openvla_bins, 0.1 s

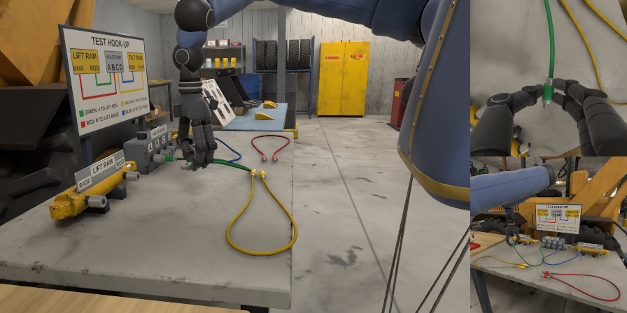R -105 12 864, 3 96 26, 66 18 -73, 12, tips 0 -19 175, 15 16 177, -15 16 178. Base. Camera 354, -2 -96 -27

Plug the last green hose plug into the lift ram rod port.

120 128 133 129 148 133 0 128 128 128 128 128 128 128 128 128 128 128 128
